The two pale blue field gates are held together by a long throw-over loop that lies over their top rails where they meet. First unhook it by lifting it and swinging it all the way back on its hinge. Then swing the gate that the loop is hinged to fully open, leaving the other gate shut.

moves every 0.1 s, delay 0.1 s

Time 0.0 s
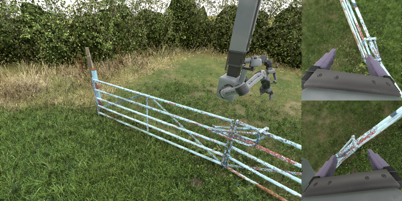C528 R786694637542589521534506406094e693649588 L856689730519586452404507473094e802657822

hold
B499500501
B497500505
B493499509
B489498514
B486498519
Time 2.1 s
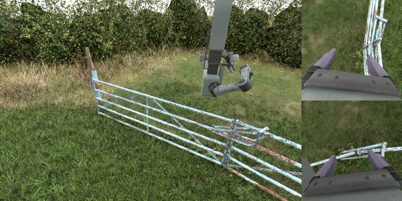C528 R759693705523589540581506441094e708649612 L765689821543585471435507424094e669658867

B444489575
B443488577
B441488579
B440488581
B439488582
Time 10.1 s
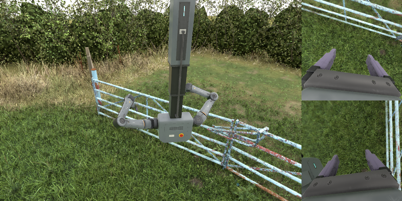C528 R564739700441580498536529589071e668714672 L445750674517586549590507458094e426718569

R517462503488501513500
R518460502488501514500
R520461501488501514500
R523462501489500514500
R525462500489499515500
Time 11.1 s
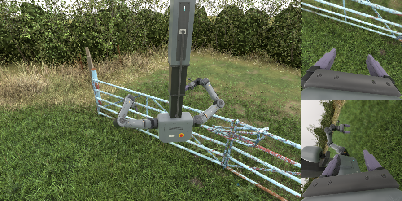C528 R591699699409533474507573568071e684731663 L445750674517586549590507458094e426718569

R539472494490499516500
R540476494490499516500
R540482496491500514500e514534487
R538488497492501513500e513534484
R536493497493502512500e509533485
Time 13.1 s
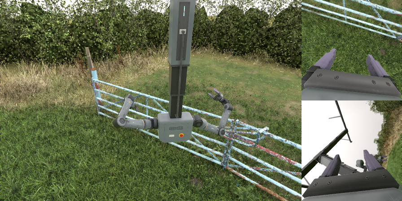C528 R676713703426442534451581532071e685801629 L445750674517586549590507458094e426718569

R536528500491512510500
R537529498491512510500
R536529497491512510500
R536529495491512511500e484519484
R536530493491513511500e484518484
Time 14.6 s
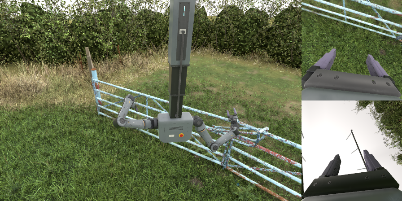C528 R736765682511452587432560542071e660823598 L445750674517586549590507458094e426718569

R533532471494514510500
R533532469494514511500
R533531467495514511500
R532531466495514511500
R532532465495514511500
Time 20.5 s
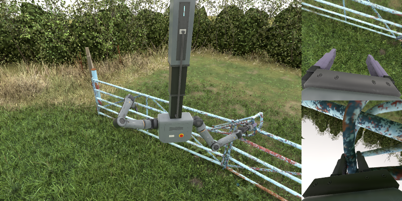C528 R790784657588496546462552576032e664821601 L445750673517586549590507458094e426718569

R463445538490497485500
R461447539490497485500
R459450540490497485500
R457452541489497485500
R456456541489497485500
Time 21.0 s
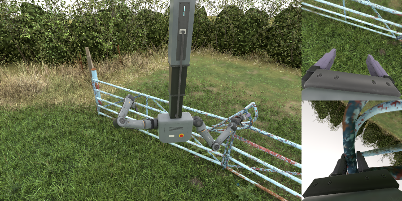C528 R770759672587486548474569567032e665820601 L445750673517586549590506458094e426718569

R456459541490497485500
R455462542490497485500
R453464542490497485500
R452467542490498485500
R451471542490498486500
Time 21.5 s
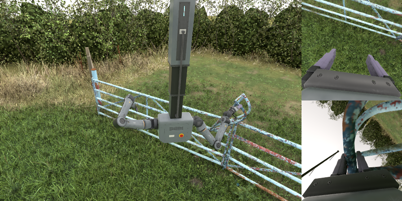C528 R751744687583479551485580558032e670817605 L445750673517586549590506458094e426718569

R451474542490498486500
R451477542490498486500
R451480541490498486500
R451482542490498486500
R451486541491498487500e525471524
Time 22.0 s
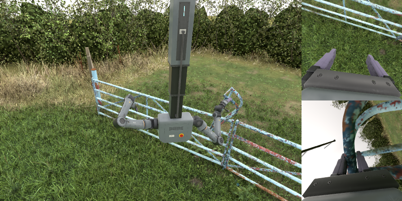C528 R724732708578471556501590545032e679809614 L445750673517586549590507458094e426718569

R451488541491499487500
R451491541491499487500
R452494540491499487500
R455497538492499488500e502484543
R457500536492499488500e481512545
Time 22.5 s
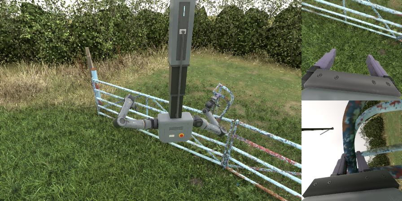C528 R699728727572466560517593532032e687795637 L445750674517586549590507458094e426718569

R456503537492499488500e462533545
R454505538491499487500e451537541
R453507538491499487500e456526533
R454509536491500487500
R457511534491500488500
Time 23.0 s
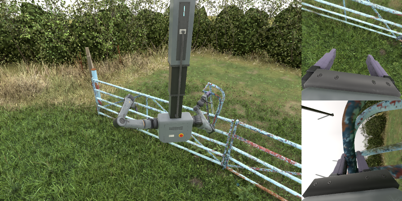C528 R676731744566463565531593522032e663810660 L445749674516586549590507458094e426718569

R458513533492500488500
R458515533492501487500
R459517532492501487500
R461519531492501487500
R462520530492500488500
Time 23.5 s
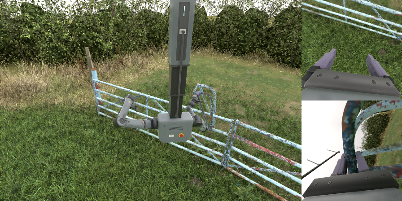C528 R650742764558461571548587509031e647813669 L445749674516586549590507458094e426718569

R463522528492500488500
R465523527493501487500e485499508
R466525526494501487500
R467526525493501487500
R469528524493500487500
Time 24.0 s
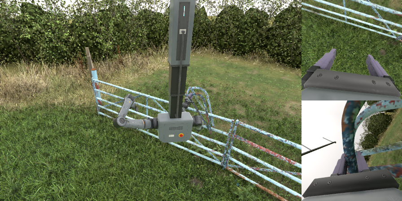C528 R628759781552462577562578497031e634814674 L445749674517586549590507458094e426718569

R470529523494500487500
R471531522494500487500
R473532521494500487500
R475531519494500488500
R478529516494500488500
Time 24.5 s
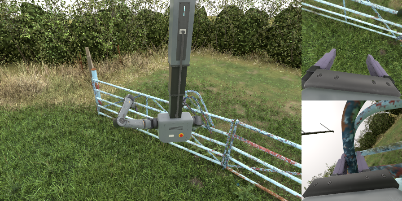C528 R612779793546464581574567489031e620814677 L445749674516586549590507458094e426718569

R482525513495500489500
R486521511496500490500
R490515508497500491500
R493509505498499492500
R497502503
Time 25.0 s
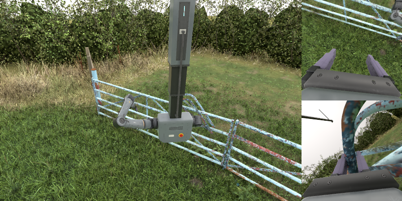C528 R601797801542466584581557483031e610813679 L445749674517586549590507458094e426718569

R497503503499499493500
R497504503
R497504503497500494500
hold
hold
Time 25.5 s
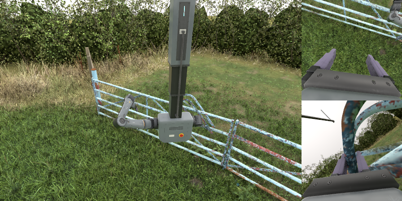C528 R601796801541464584581556484031e609812679 L445750674517586549590507458094e426718569

R497504503496500494525 L506499504500502497500
R496505502 L514498509500504494500
R494506495 L521498512500506491500
R490509485497500495500 L525497512500507489500
R489507474 L530495512499508487500
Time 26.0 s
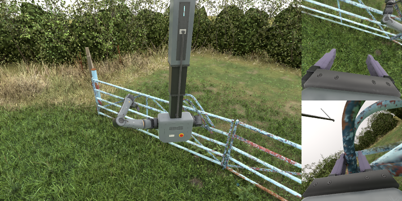C528 R600798799540465585583554483052e610815677 L452749678529583547587497452094e421721575

R487508468500500499500 L534494512499509485500
R482508465499499502500 L534492510499510484500
R476507464498497505500 L533489508498510484500
R472501475496495509500e493514481 L530487505498509484500
R471494489493493512500e487508488 L529486503498509484500
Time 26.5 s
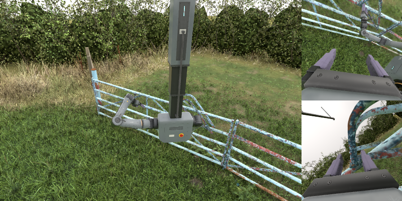C528 R588802780538471588579559485056e611824666 L472744683562570536571469437094e413730589

R472487499492493513500 L528484502498509485500
R476484503491493512500 L526482500497509485500
R479482505491492511500 L523481497497510484500
R482480506490492511500e495492510 L522480495497510484500e494524524
R484479507488492510500e494489514 L520478494496510485500
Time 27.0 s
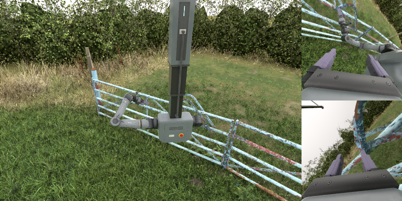C528 R576795781530493595567572484056e605822668 L485735682583552521549450429094e408743602

R486478509488492509500e490488514 L517477493496510486500
R487478510487492508500e487487515 L513476492496511486500
R488478509486493507500e486483517 L510476489496511486500
R490478510486493506500 L508475488496512486500
R491478510485493506500e491474523 L505475487496512486500
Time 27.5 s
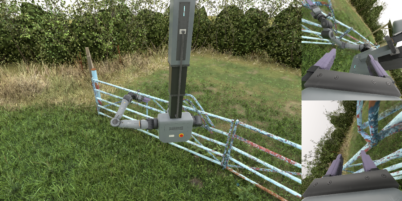C528 R568782786516521597559577474056e598813677 L493722677596529499519435426094e407747605

R492477508485493506500e501469528 L502475487496513487500
R493475506485494506500e507466530 L499475485496513488500
R496473504485494506500e506464528 L496476484496514488500
R497471502485495507500 L493476483496515488500
R498469499486496507500 L490477483497515489500
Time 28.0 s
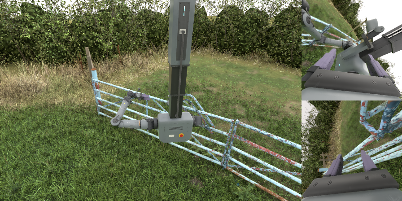C528 R565767789499550586553574458056e599794691 L492707668595503470481429432094e407752615

R499469498487496507500 L486478483498516490500
R500471497490497507500 L483480482498517491500
R501476496492498506500 L481482482498517491500
R501482497494499505500 L477485482499517492500
R501487498496500503500 L474486483501518493500
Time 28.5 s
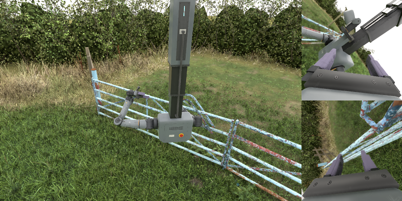C528 R565753788489564576547571447056e598779698 L484698659583488446454432443094e415770641

R500493499 L471489484502518493500
R500498500500500501500 L469492485502518494500
L466495487503518495500
L464498488505518496500
L463502491507518497500
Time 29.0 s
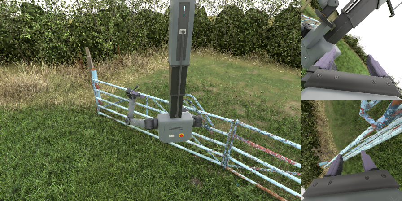C528 R565751788487565575545571446056e598777698 L465693650557485419429441461094e446784674

L461506495508518497500
L460510499508517497500
L459513503509516498500
L458516510510515497500
R500500500 L457518517510516496500
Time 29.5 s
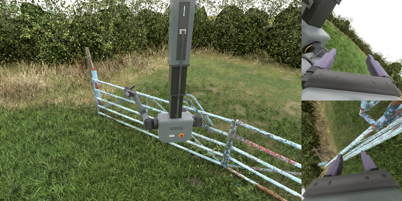C528 R565751788487565575545571446056e598777698 L443699651530498405417450475094e484767693

L457519523508517495500
L457519528506517494500
L457518530503517494500
L459517529501518494500
L461519528501519494500
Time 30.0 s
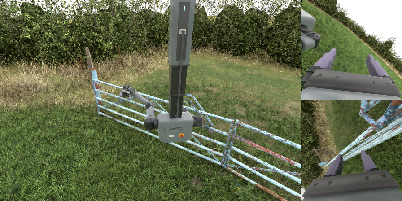C528 R565751788487565575545571446056e598777698 L421708666499505400408461499094e497748694

L463520528501519494500
L466522529501518495500
L467524529502518495500
L469526530503518494500
L472528531503518494500
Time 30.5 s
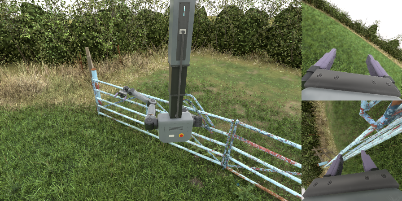C528 R565751788487565575545571446056e598777698 L404719680470509405409468526094e498739693

L475530532504518494500
L478530533505518494500
L481531534506517494500
L483532535506516494500
L486532536507516493500
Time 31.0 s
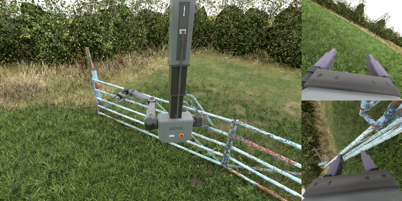C528 R565751788487565575545571446056e598777698 L391737701441523423420475554094e498733692

L489532536508516493500
L493532537508516493500
L496532538508515493500
L498531539509515493500
L501530539509514492500
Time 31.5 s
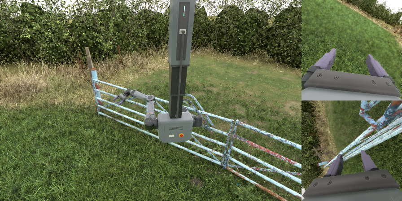C528 R565751788487565575545571446056e598777698 L388755722426542448435475572094e496727690

L504529539510514492500
L506528540510514492500
L510526541510513492500
L512525540511513492500
L514523540512513492500
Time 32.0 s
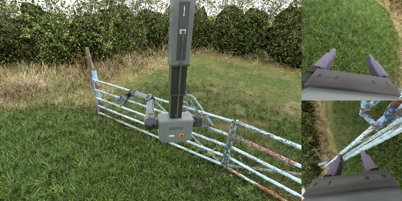C528 R565751788487565575545571446056e598777698 L392770744424561477451469581094e492723689

L516521540511512492500
L518518540511512492500e496500500
L519515538511511493500e497499500
L518512533510509494500e497498499
L515508527509508494500
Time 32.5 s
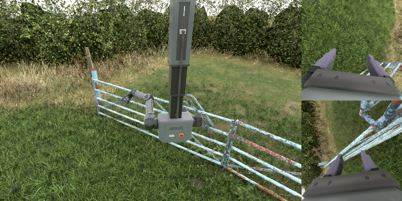C528 R565751788487565575545571446056e598777698 L402779765431572506463458583094e490722688

L512506520507506495500
L509503514505504497500
L505502508
L501500502501501499500
L500501500
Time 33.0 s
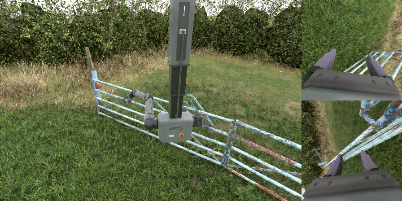C528 R565751788487565575545571446056e598777698 L406781772436575516466453582094e489721688

hold
hold
hold
B500502499
B502507496
B506515491
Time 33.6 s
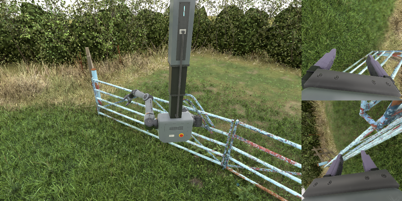C528 R565751788488565575545571446056e597777698 L406782773436575517467453582094e488721689

B509524485
B512532480
B514539476
B517545472
B519550468
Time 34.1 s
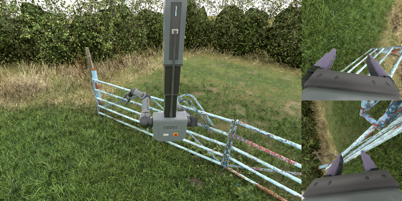C528 R560751792494565576540571442056e585777700 L401782790438575522473453584094e476721700

B521555466
B523558464
B524561462
B525563460
B525564460
